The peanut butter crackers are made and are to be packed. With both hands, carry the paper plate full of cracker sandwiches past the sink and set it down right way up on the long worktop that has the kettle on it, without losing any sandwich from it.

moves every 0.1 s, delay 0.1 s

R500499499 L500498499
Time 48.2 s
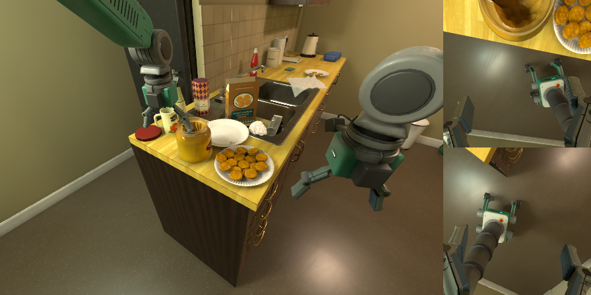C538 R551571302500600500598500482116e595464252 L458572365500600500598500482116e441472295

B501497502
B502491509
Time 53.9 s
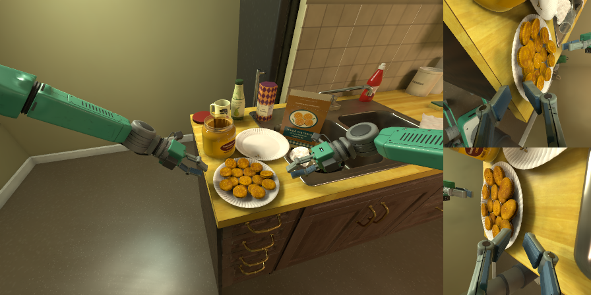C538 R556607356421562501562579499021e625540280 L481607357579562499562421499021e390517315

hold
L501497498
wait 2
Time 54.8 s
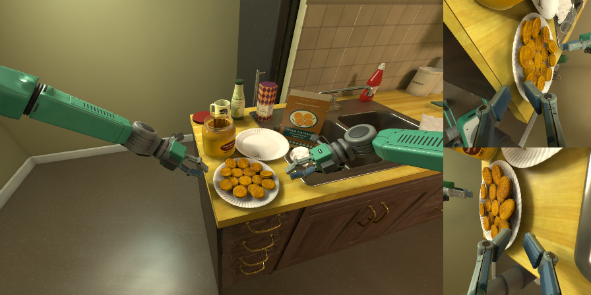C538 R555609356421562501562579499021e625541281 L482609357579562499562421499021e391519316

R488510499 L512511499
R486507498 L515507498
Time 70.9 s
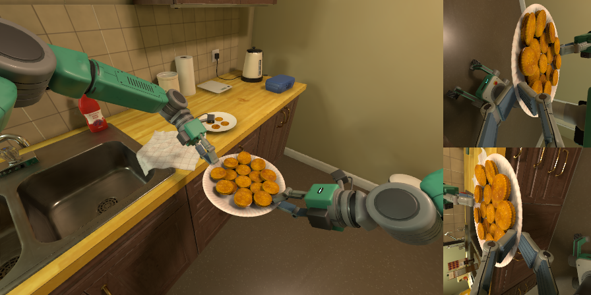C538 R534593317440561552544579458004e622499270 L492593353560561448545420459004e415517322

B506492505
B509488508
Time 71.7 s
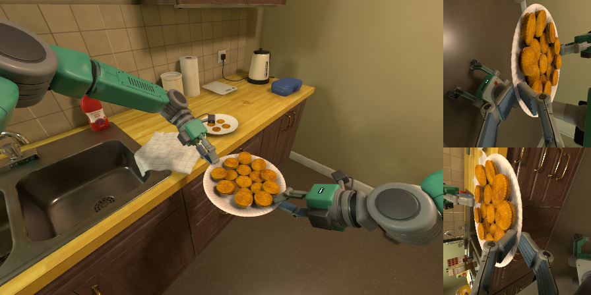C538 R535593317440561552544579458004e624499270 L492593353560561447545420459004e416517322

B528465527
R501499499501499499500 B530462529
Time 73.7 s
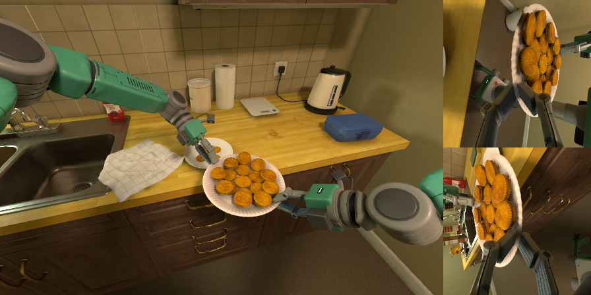C538 R534594317440561552545579459004e622499271 L492593353560561448545420459004e415517322

B545443543
B544445541
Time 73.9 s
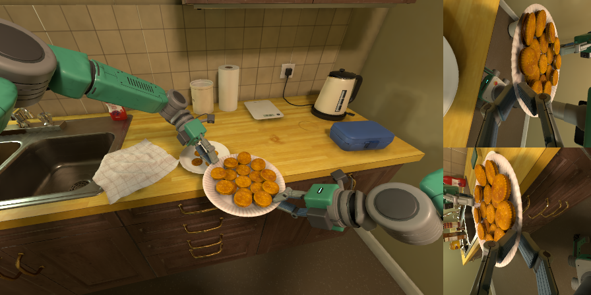C538 R534594317440561552545579459004e622499271 L492593353560561448545420459004e415517322

B543446540
B541448539
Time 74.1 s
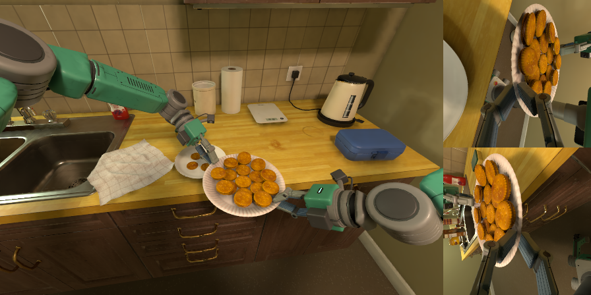C538 R534594317440561552545579459004e622499271 L492593353560561448545420459004e414517322

B540450538
B538452537
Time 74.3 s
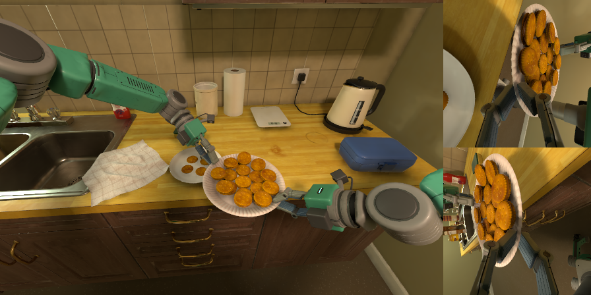C538 R534594317440561552545579459004e622499271 L492593353560561448545420459004e414517322

B536454535
B534456533
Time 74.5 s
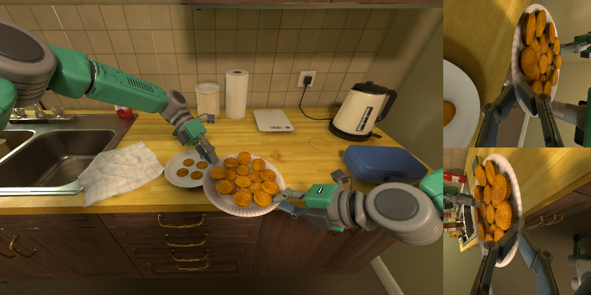C538 R534594317440561552545579459004e622499271 L492593353560561448545421459004e414517322

B533459531
B530462529
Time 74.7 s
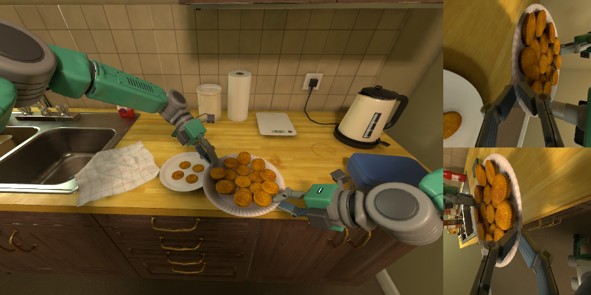C538 R534594317440561552545579459004e621499271 L492593353560561448545420459004e414517322

B527465526
B525468524
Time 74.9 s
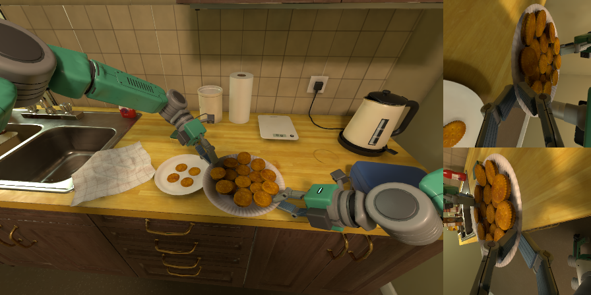C538 R534594317440561552545579459004e621499271 L491593353560561448545421459004e414517322

B523471522
B520474519
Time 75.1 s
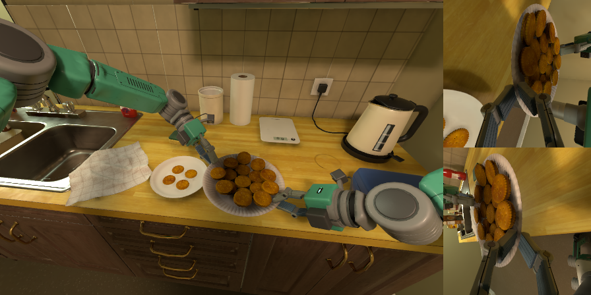C538 R534594317440561552545579459004e621499271 L491593353560561448545420459004e414517322

B516477516
B514481514
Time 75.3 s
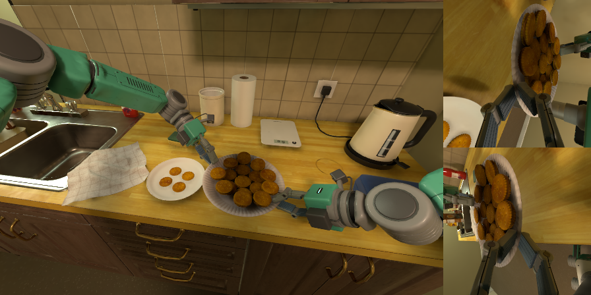C538 R534594317440561552545579459004e622499272 L491593353560561448545420459004e415517322

B511485511
B509489508
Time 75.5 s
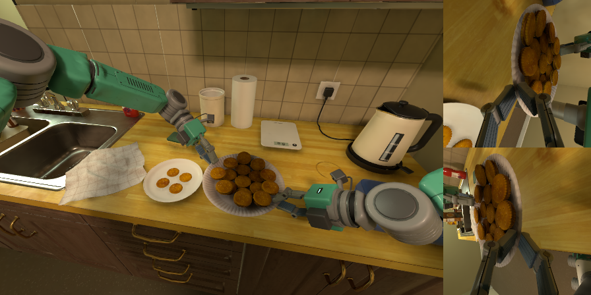C538 R534594317440561552545579459004e621499271 L491593353560561448545420459004e414517322

B506493506
B503496503
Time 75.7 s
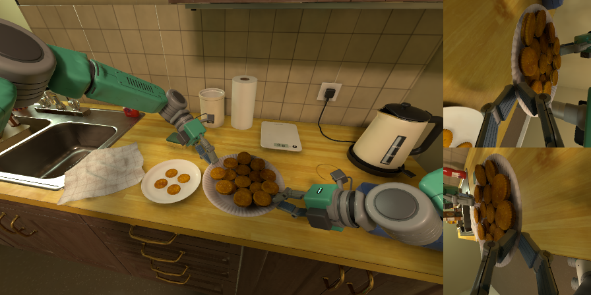C538 R534594317440561552545579459004e621499271 L491593353560561448545421459004e414517322

hold
hold
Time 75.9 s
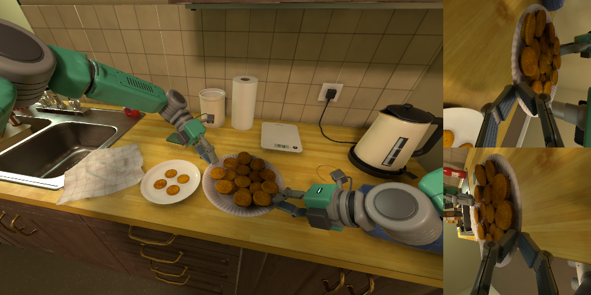C538 R534594317440561552545579459004e621499271 L491593353560561448545420459004e414517322

hold
hold
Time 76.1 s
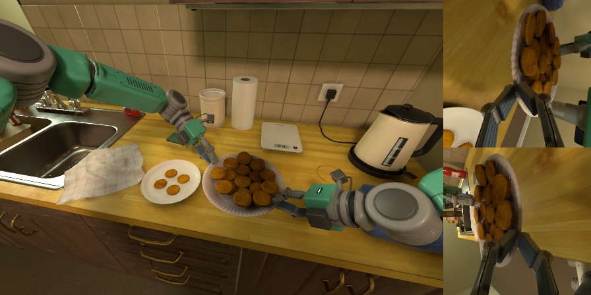C538 R534594317440561552545579459004e621499271 L491593353560561448545420459004e414517322

hold
hold
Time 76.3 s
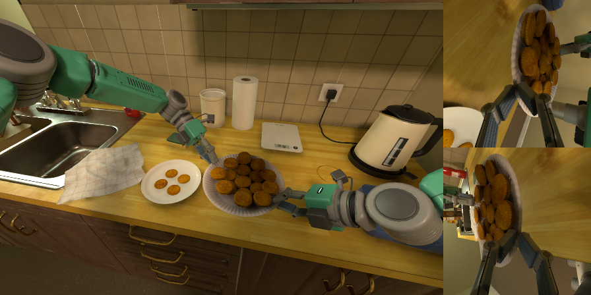C538 R534594317440561552545579459004e622499271 L492593353560561448545420459004e415517322

R500498499500499499500 L500498499500500500500
R503498504 L502498502500499500500
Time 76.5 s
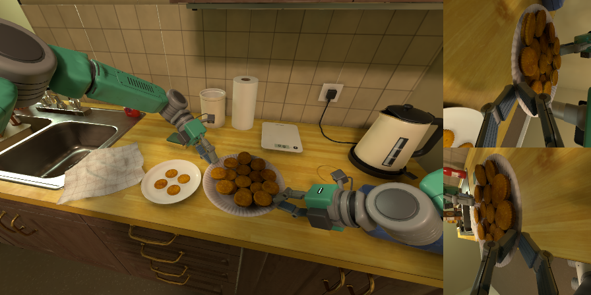C538 R534594317440561552545579459004e622499271 L492593353560561448545420459004e415517322

R507498510500497499500 L504498507500498500500
R512499517501495500500 L507498511500496500500
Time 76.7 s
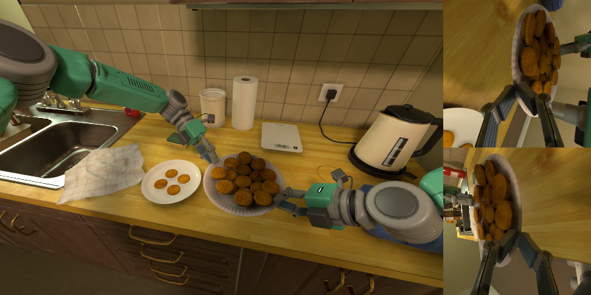C538 R535594318440561552545579459004e622499270 L492593353560560448545420459004e415517322

R516499523501494500500 L508498513500494501500
R519498528500491500500 L509499514500491501500
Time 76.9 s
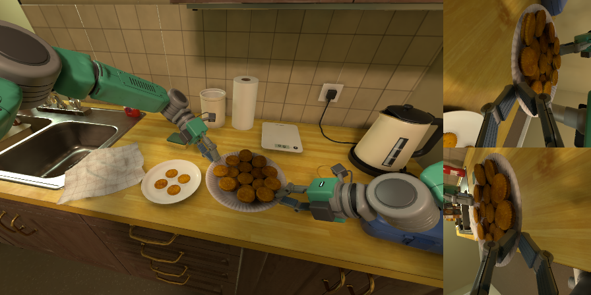C538 R537594321439561550547579460004e625501269 L494593356562560450546420461004e417518323

R521497533501489500500 L509499514499488501500
R521499534501488499500 L508499511499486501500
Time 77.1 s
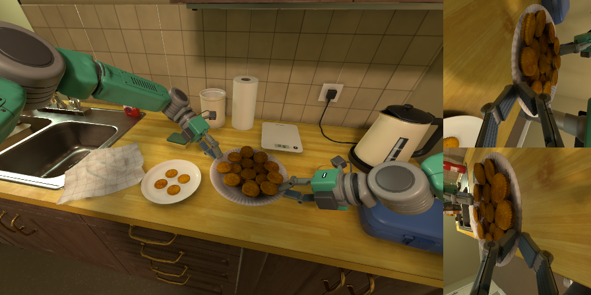C538 R541594328435561545549579463004e630505267 L495593359565561454548421463004e417518323

R520500534501487499500 L507499508499485501500
R518500532502486499500 L505500504500485500500
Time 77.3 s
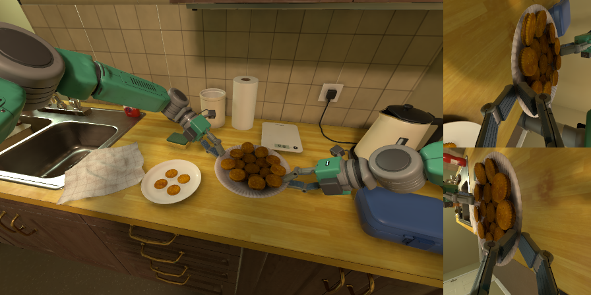C538 R546594335431561538552579468004e634513266 L497593362569561461552421469004e416518323

R516501531502486499500 L504501502500486500500
R514503530501486499500 L504502502499486500500
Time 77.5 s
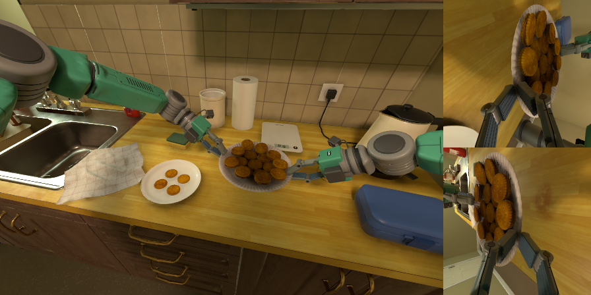C538 R551594344426561528557579476004e635524269 L499594364574560472556420477004e412516321

R512505529501487500500 L504505502499487501500
R511514524501492500500 L506514506499491501500
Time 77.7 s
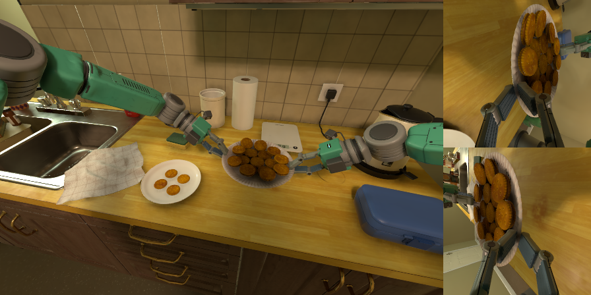C538 R554595351423561519559579483004e632529273 L500595365577560480558420483004e411515321

R509522518 L507522510499496500500
R506527510 L505527508
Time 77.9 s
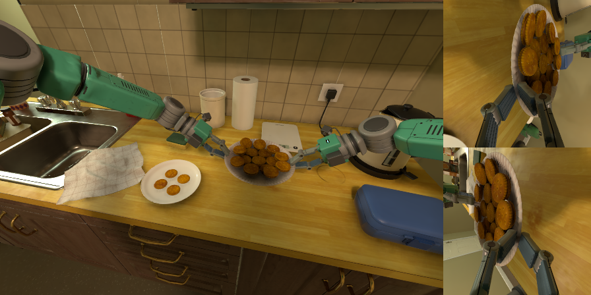C538 R556598355422561515559579486004e631532275 L501597366578561484559421486004e412516321

R503526504 L502526503
R501522500 L500522499
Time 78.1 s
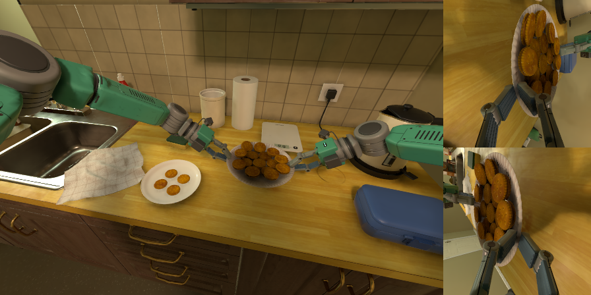C538 R557604358422561515559579486004e629536277 L503604368578560484559420487004e414522323

R500517499502501499500 L499517498
R499513499 L499513498
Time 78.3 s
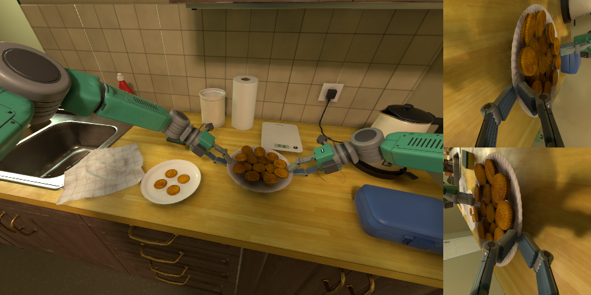C538 R557609358422561515559579486004e628540278 L503609368578560484559420487004e415526324

R499509500 L499510499
R500506500 L499507499
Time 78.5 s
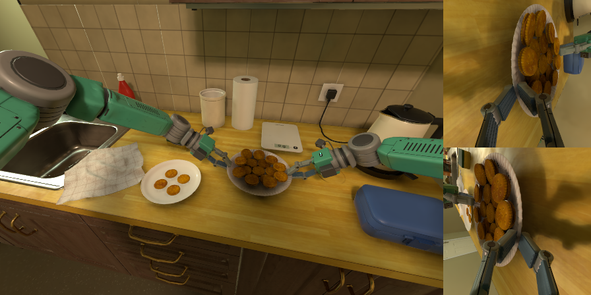C538 R557613358422561515560579486004e628542278 L503612368578560484559420487004e415529324

R500505499 L499505498
R499503499 L499503498
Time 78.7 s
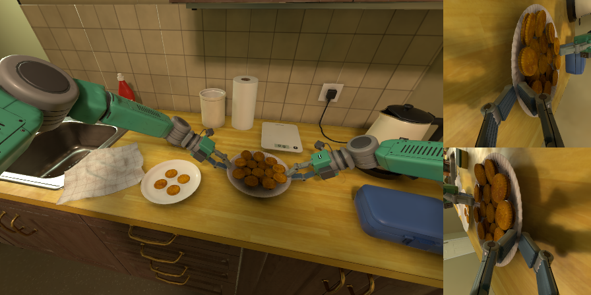C538 R557615358422561515560579486004e627543278 L503614369578560484559420487004e416530324

R499502499 L499502498
hold
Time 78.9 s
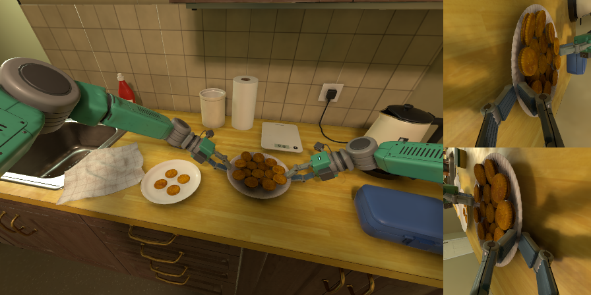C538 R557616358422561515560579486004e627544279 L503615369578560485559420487004e416531325

hold
hold
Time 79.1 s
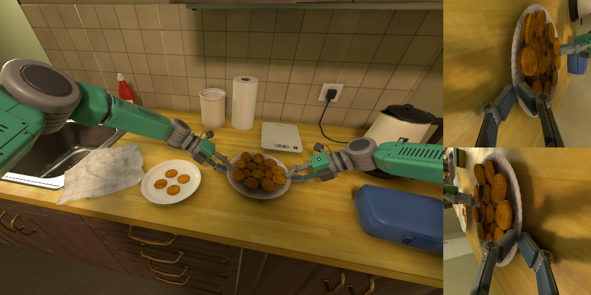C538 R557616358422561515560579486004e627544279 L503616368578560485559420487004e416531325

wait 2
R499496498 L498498498
Re499506500
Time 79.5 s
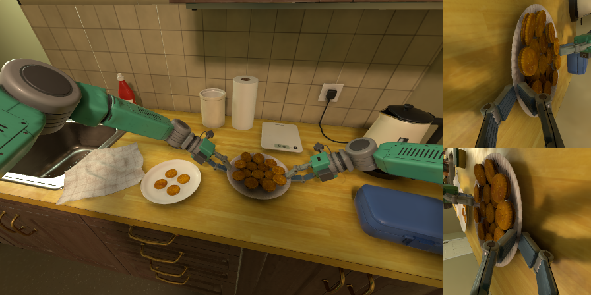C538 R557616358422561515560579486004e627544279 L503616368578560485559420487004e416531325

L498498499499500501500
hold
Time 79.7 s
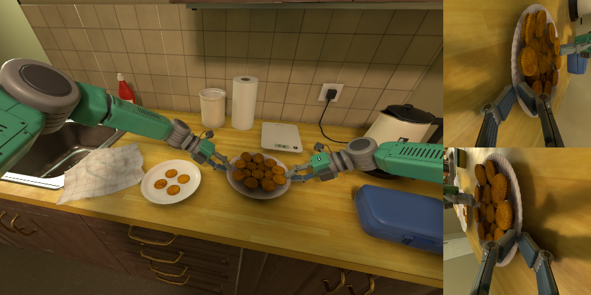C538 R557616358422561516560579486004e628544278 L503616368578560485559420487004e416531325

hold
R499498499501500500513 L499499499500500500513
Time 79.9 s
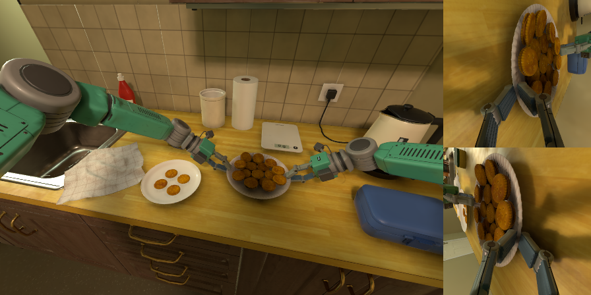C538 R557616358422561516560579486004e628544278 L503616368578561484559420487004e416531325

hold
hold
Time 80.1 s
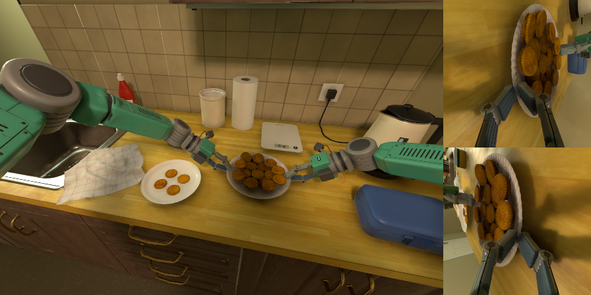C538 R557616358422561516559579486004e628544278 L503616368578560484559420486004e416531325

L499498498
L499498498
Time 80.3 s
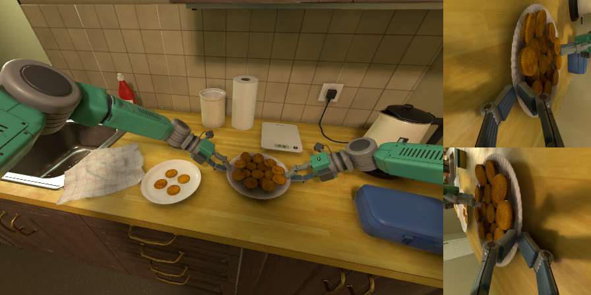C538 R557616358422561516559579486005e628544278 L503616368578560484559420486004e416531325

R500499499500500500500
hold
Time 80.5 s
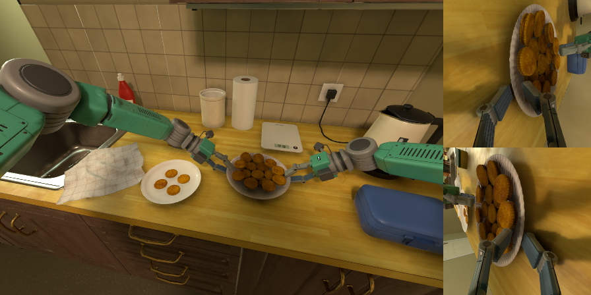C538 R557616358422561516559579487019e628544278 L503616368578560484559420487018e416531325

R503498498 L496498500
R506497498 L493497500
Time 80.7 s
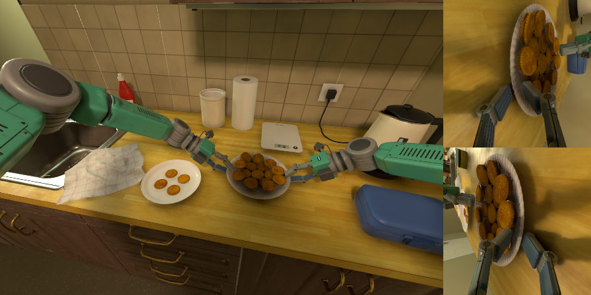C538 R557616358422561516559579486019e628544278 L503616368578560484559420487018e416531325

R509495497 L489495501
R511492497500500500505 L487492501500500500505
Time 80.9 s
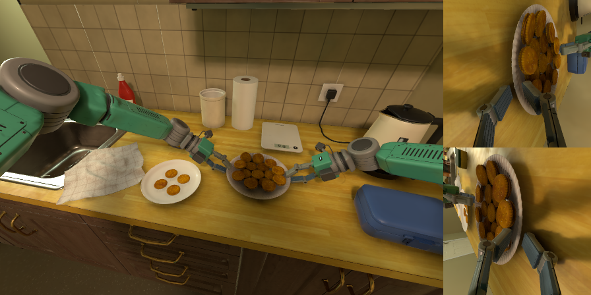C538 R559616358422561516559579486019e628544278 L501616369578561484559420487019e415531325

R511484496 L488484501
R509476496500500500526 L489476500500500500526
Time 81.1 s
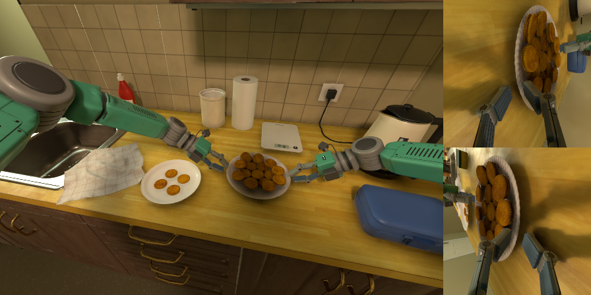C538 R561614357422561516559579486019e630543276 L499614369578561484559420487019e413530324

R507467493 L490467497
R505462489500500500540 L491462492500500500540
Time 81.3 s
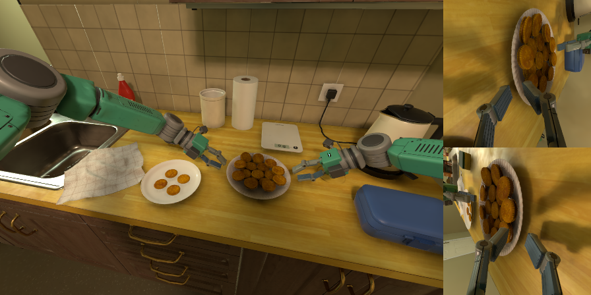C538 R563610357422561516559580486039e631540275 L496610369578561484559420487023e411526323

R501458482500499500535e512477485 L492458484500500500537
R498458474500499500540e514476481 L492458476500500500537
